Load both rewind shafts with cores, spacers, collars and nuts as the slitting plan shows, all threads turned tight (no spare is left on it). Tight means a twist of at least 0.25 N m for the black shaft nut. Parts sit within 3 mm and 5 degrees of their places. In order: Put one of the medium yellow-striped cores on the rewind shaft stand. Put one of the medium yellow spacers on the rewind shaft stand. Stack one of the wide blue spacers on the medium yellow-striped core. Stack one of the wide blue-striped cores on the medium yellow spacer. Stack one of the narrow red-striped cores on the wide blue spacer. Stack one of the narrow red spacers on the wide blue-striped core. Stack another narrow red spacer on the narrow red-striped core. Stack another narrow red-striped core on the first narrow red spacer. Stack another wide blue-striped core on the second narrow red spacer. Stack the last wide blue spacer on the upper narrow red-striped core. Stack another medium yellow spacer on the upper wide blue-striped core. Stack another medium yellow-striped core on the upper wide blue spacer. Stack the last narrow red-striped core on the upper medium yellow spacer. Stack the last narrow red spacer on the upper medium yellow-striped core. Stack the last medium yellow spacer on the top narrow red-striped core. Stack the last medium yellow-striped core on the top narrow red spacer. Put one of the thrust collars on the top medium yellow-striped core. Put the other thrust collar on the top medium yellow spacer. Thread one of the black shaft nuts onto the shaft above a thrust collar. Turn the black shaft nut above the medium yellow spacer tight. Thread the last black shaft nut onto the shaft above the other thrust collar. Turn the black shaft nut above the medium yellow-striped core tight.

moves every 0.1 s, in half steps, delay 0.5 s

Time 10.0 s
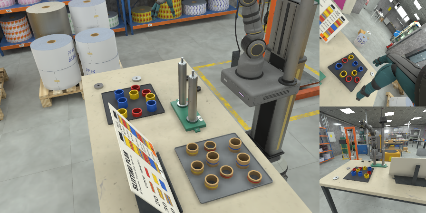C536 R499609576500600500406500466080t513490603i518589604m503590605e595592584

hold
R498494500
R498480500e500482500
R500462500e500464500
R500446502e498450500
R500438502e496448499
R498440500e496448499
R498444500e498448500
R498452500e502448500
R498466502e506450501
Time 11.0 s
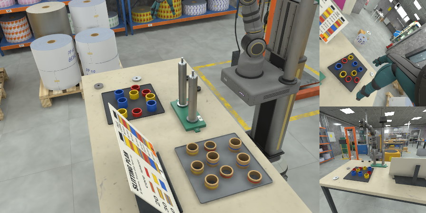C536 R499606575500600500406500466080t513490603i518589604m503590605e594590584

hold
R500496500
hold
hold
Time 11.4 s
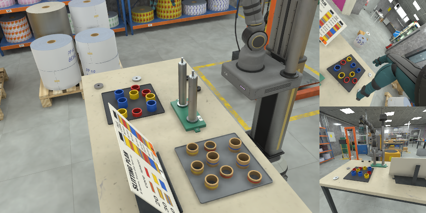C536 R499596576500600500406500466080t513490603i518589604m503590605e594581584

hold
hold
B502501500
B510505500
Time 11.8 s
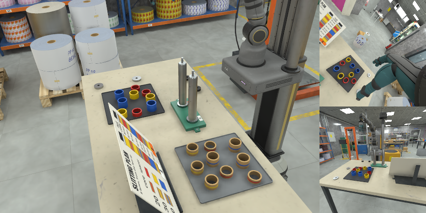C536 R499592576500600500406500466080t513490603i518589604m503590605e595574584

B521512500
B532519500
B542524500
B550528500
B554530500
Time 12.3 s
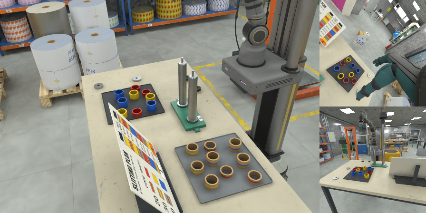C536 R499591575500600500406500466080t513490603i518589604m503590605e595575584

B555531500
B554531500
B551529500
B545525500
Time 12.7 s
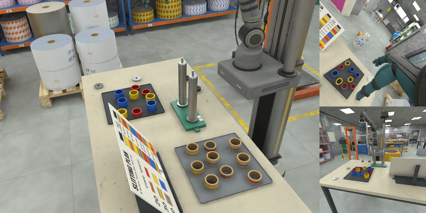C536 R490591565500600500406500466080t513490603i518589604m503590605e585575573

R499498504 B536520500
B525514500
B513508500
hold
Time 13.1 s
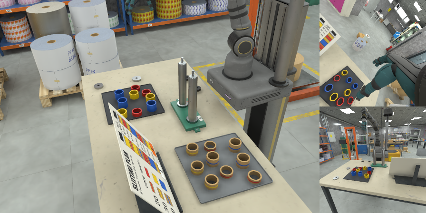C536 R472592544500600500406500466080t513490603i518589604m503590605e568575553

hold
hold
hold
hold
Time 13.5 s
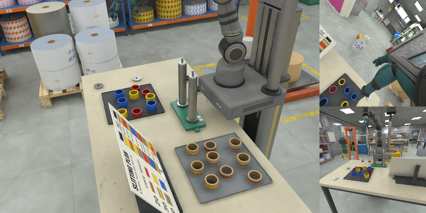C536 R460592530500600501406500466080t513490603i518589604m503590605e556575539

R500510484499494496500
R508550428494470481500
R532612339485430460500
R578664252472388436500e429528460
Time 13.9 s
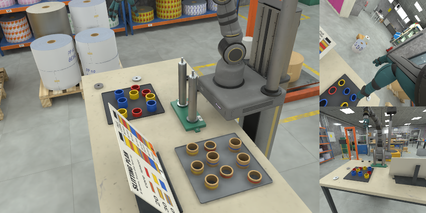C536 R460591530500600500406500466080t513490603i518589604m503590605e555575538

R636680209456360423500e415540440
R681658221444356420500e417548428
R683616280443380430500e435548431
R637568363454418449500e457536448
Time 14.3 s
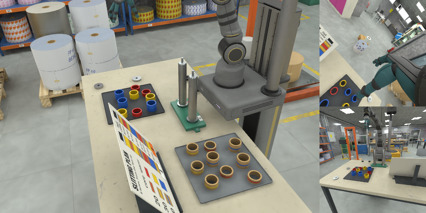C536 R460594526503600499408502461080t513490603i518589604m503590605e554575538

R577530434471458472500e478522471
hold
hold
hold
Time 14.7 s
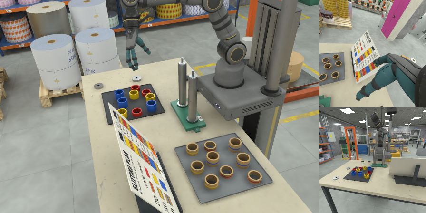C536 R480622481544590497462516409080t513490603i518589604m503590605e542581530

hold
hold
hold
hold
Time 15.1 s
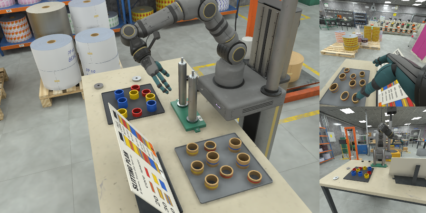C536 R499630464564577500500500400080t513490603i518589604m503590605e536585523

R498498502
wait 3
R504528499500496500500
R511560495500492500500t500502501i500498501m500497500
R517598490500488500500t500508501i500492501m500492500
R520618487500486500500i500491501m500498500
R524630485500484500500t500507502i500495501m500497500
R526634485500484500500t500501500i500500499m500498500
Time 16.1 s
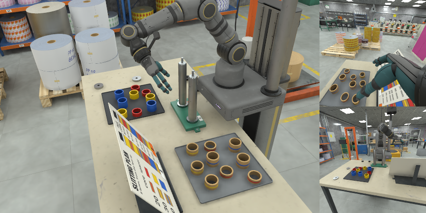C536 R499630464564577500500500400080t513490603i518589604m503590605e536585523

R530636488500486500500t500504500i500497500m500495500
R532636490500486502500t500502499m500495500
R534634490500488502500t500502499m500495500
R533632492500488502500t500504500i500496500m500498500
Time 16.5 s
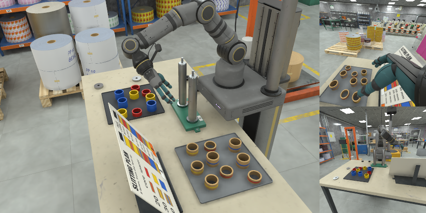C536 R501644462564577504506500400075t513496604i518582606m503584605e534588521

R535626495500490502500t500514501i500490500m500495500e474552468
R535614497500492502500t500501500i500501500m500499500
R530590500t500497500i500503500
R522562503t500493499
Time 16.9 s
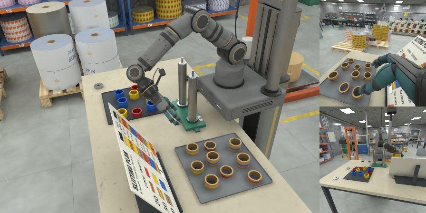C536 R506667460564576510515500401067t513500605i518579605m503581605e528595517

R514534504
hold
hold
hold
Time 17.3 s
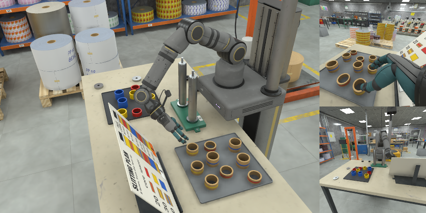C536 R512690459563577514522500402054t513508605i518572606m504577605e523604511

hold
R508514503
R518532504
R526546505
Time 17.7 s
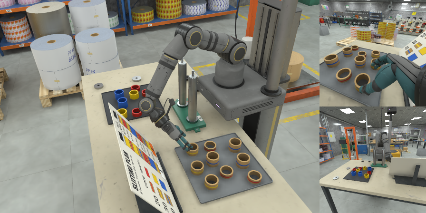C536 R515698459562577514522500402064t513501604i518577606m504578605e521608510

R526550505t500504500i500498500m500497500
R521542507t500506500i500496500m500495500
R515532506t500506500
R510518503t500506500i500496500m500495500
Rt500505500i500496500m500495500
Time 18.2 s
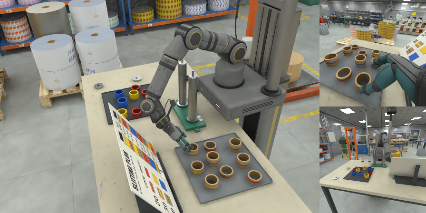C536 R516700459562577514522500402064t513501604i518577606m504578605e521608510

Rt500505500i500496500m500495500
Rt500505500i500496500m500495500
Rt500501500i500496500m500495500
Rt500499500i500495500m499500500
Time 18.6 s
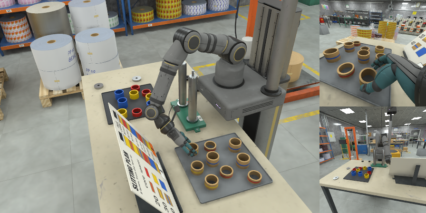C536 R520708460562577514522500402056t513505604i518574606m504574605e519612509

Ri500495500m500501500
Ri500495500
Rt500509499i500497499m500496499
Rt501517498i500493499m500493499
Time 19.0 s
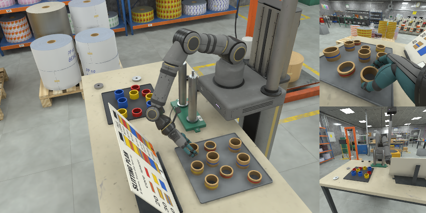C536 R521709460562577514522500402048t513510604i518571606m504569605e519612509

Rt501524496i500489498m500491498
R500494502t501521497i500487498
R499470504500498500500t501521497i499486498m500491499
R499438508
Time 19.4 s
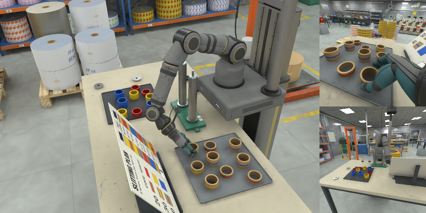C536 R521709460562577514522500402047t513508604i518566606m503569605e519612509

R499406522500496500500
R501386538500494500500e542418530
R501376553500492498500e550416535
R502376561500490498500
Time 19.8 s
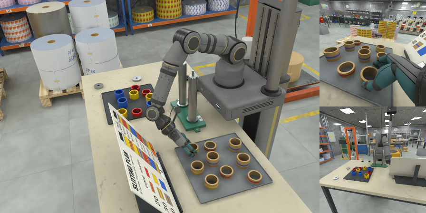C536 R521709460562577514522500402042t513511604i518566605m503567605e519612509

R503376565500490498500
R505378569500490498500
R507378570500490498500
R507378570500492498500
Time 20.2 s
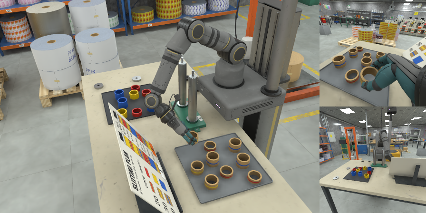C536 R521693464561578516525500403042t513511605i517565605m503566606e524602513

R509378568500492498500
R511378570
R512382574502494498500
R513390582502494498500
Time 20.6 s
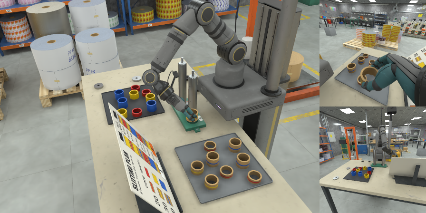C536 R521672475560578518530500404042t513511605i517565605m503566606e533588520

R512414592502492498500
R509442598500492498500
R507472584500492498500
R504494563
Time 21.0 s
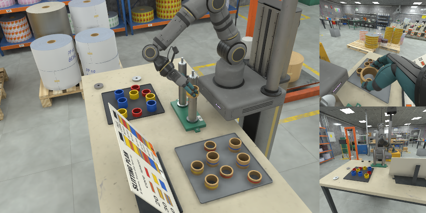C536 R523651487559578520533499406042t513511605i517565605m503566606e545579528

R501502534
hold
hold
R498500502
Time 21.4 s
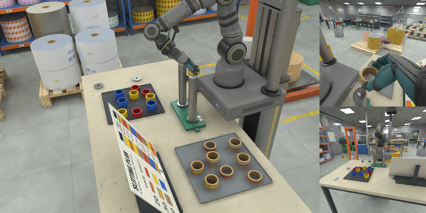C536 R525637502559578523537500407042t513511605i517565605m503566606e556575534

hold
hold
hold
R496524501
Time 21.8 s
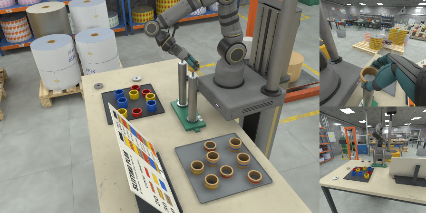C536 R526637508559577524538500408042t513511605i517565605m503566606e557574535

R496548503
R496566503
R496570501
R498584502
R498600500
R500616502
R498626500
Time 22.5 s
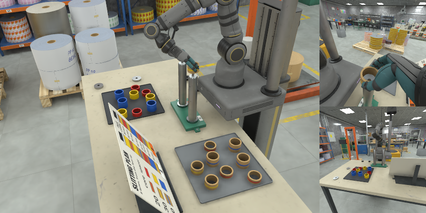C536 R526640509559577524538500408042t513511605i517565605m503566606e556575535

R498632500
R498634500
R498630500t500522496m501492498e421560475
R498624500
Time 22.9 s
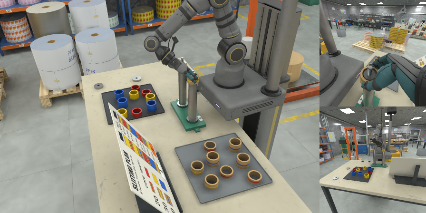C536 R526655509559577524538500408042t513511605i517566605m503567606e549577534

R498608500
R500590502
R498564502
R498544502t499516497i500490498m500494498
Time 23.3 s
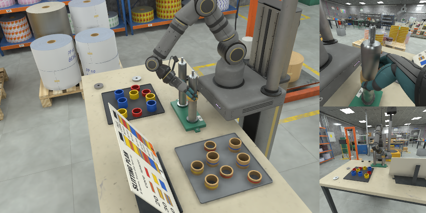C536 R526677509559577524538500408042t513511605i517566605m503566606e535584531

R498524500t500506500i500496500m500498500
Rt500499500i500501500m500501500
Rt500499500
Rt500498500i500502500m500502500
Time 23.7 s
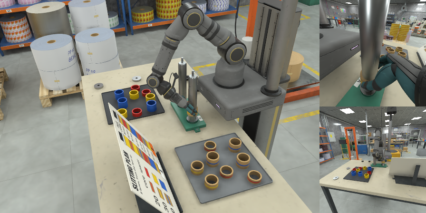C536 R526697509559577525539500408042t513511605i517566605m503567606e524595527

Rt500498500i500502500m500502500
Rt500495500i500506500m500505500
Rt499491500i500510500m500509500
Rt499493500i500508500
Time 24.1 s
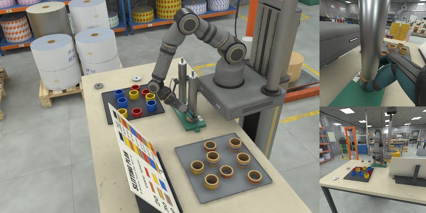C536 R525703509559577524538500408044t513510605i518567606m503568606e520599527

hold
Rt500499500
hold
hold
R477494493
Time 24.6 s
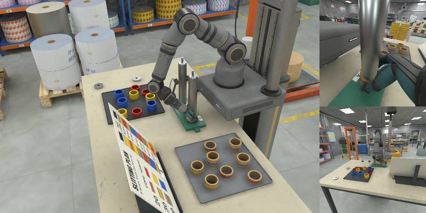C536 R525703509559577524538500408059t513503605i518575606m503575606e520599527

R449488489500502500500
R421484506500510500500
R403482531500520500500
R399484561500528500500
R400484582500532502500
R407486590500534502500
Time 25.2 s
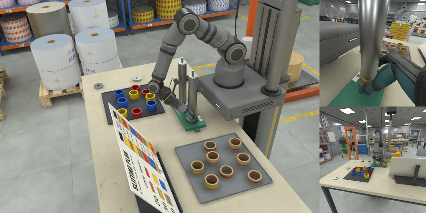C536 R525703509559577524538500408064t513500605i518577606m503578606e520599527

R411486595500536502500e481530552
R412488597500536502500
R414488598500538502500
R418486602500538502500
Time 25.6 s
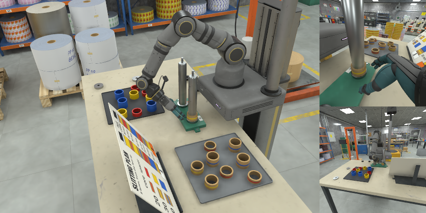C536 R510700512561577519530500404064t513500605i518577606m503578606e517603530

R421486605500540502500
R425486605500540500500
R429488606500540500500
R436494600500538502500
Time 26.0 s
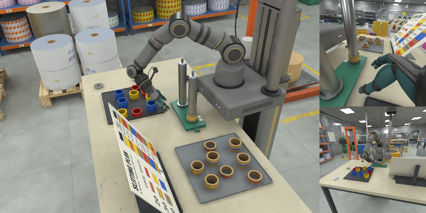C536 R494697527563578506509500400064t513500605i518577606m503578606e514608540

R446504590502534502500
R465516562502526502500
R486524532
R498520512500508500500
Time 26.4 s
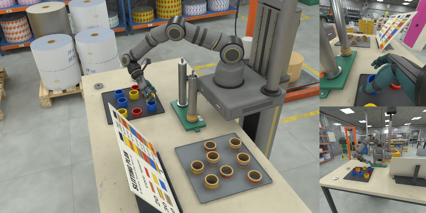C536 R480695545562578491486500401064t513500605i518577606m503578606e512616551

hold
hold
hold
hold
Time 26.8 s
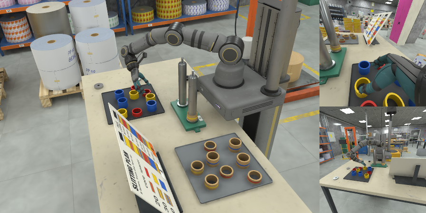C536 R470695560558578479466500406064t513500605i518577606m503578606e512627562

hold
hold
R498500498
hold
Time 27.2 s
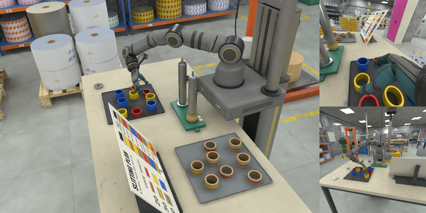C536 R470698561557578477462500407064t513500605i518577606m503578606e512629563

hold
R500500498
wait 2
R511514495
R519532492
R525546491
R523550491t500501500i500499500m500498500
R521544491t500504500i500497500m500495500
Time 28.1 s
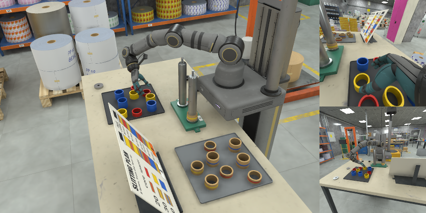C536 R470698561557578477462500407064t513500605i518577606m503578606e512629563

R515534492
R509520495i500497500m500495500
Rt500503500i500497500m500495500
Rt500503500i500497500m500495500
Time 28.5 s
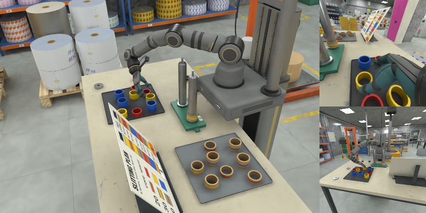C536 R472702560557578476462500407064t513500605i518577606m503578606e512628563

Rt500503500i500496500m500495500
Rt500504500i500496500m500494500
Ri500496500m500494500
Rt500504500i500496500m500494500
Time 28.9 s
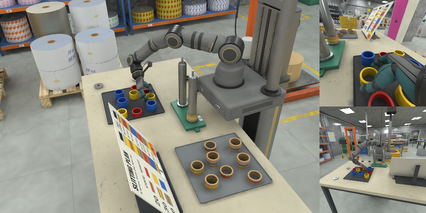C536 R475709559557578477462500407057t513504605i518575606m503573606e511629563

Rt500499500i500496500m500500499
Ri500495500
Ri500495500
Ri500494500
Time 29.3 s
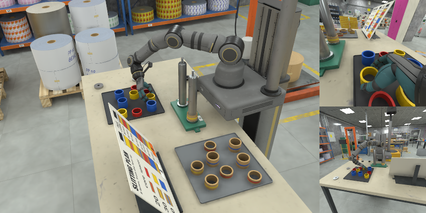C536 R475709559557578477462500407049t513507605i518571606m503567606e511630563

Rt500505500i500497499m500499500
Rt500514499i500493498m500496499
R500494500t501522498i500489498m500494499
R502470498t501522497i500487498m500494499e500474486
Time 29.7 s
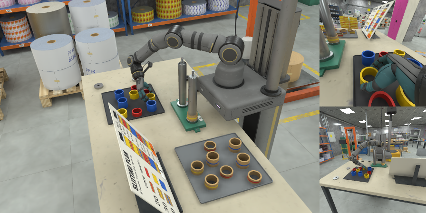C536 R475709559557578477462500407047t513506605i518566606m503566605e511630563

R504440497t502522497i499486497m500492499e504448482
R513406490i499485497
R524384483
R535374476500498500500
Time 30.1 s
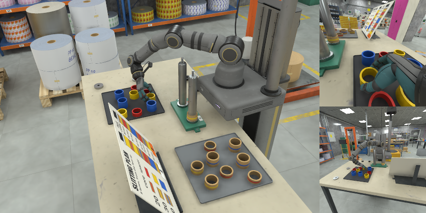C536 R475709559557578477462500407045t513507605i518564605m503565605e511630563

R542372471
R547372468500496500500
R551374466
R553374467500496498500
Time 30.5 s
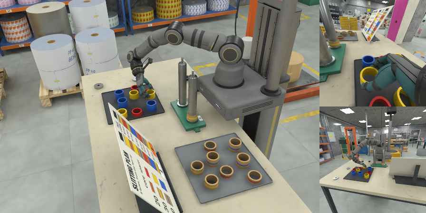C536 R476701558557579477462500407043t513508605i517564605m503565605e512622561

R555376467498496498500
R555376465498496498500
R559380464498496498500
R568384463500496498500
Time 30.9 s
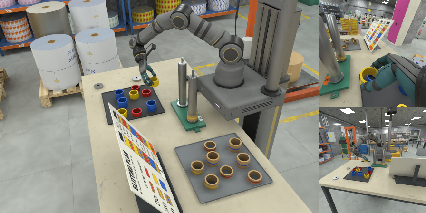C536 R483679554557579478463500407043t513508605i517563605m503564605e520602555

R575394464500494498500
R589418470500490498500
R594444474498488498500
R581474483498488498500
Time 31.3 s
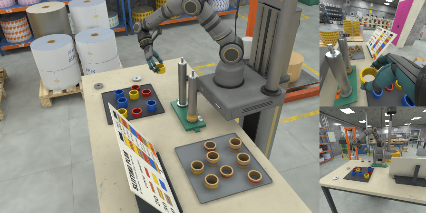C536 R492658548557579479465500406043t513508605i517563605m503564605e533587550

R558494490
R531504496
hold
R502502500500498500500
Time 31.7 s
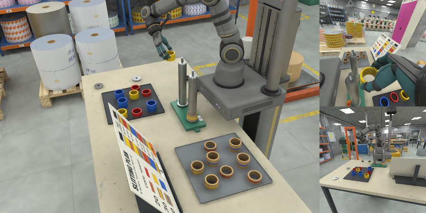C536 R505640542558579481468501405043t513508605i517563605m503564605e549577545

hold
hold
R498522500
R498546500
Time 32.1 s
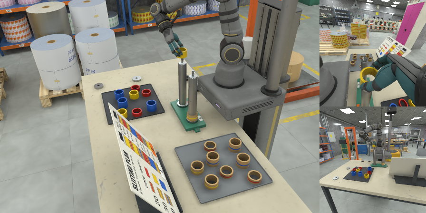C536 R516637540559579483473500404043t513508605i517563605m503564605e559574543

R498564500
R498570500
R500586500
R500602500
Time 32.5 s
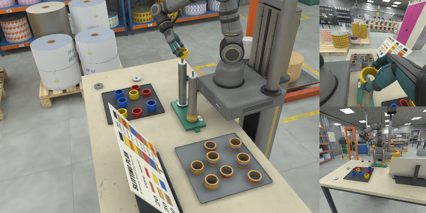C536 R517637540559579484474500404043t513508605i517563605m503564605e560574543

R498620500
R498628500
R498632500
R500632500e414554513
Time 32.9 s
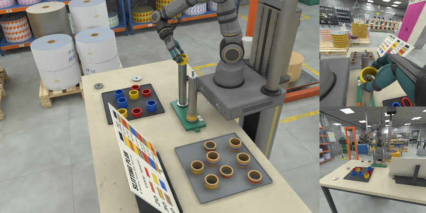C536 R517647540559579484474500404043t513508605i517563605m503564605e555575544

R500630500t500522497m501493498
R500622500
R500606500
R500588500
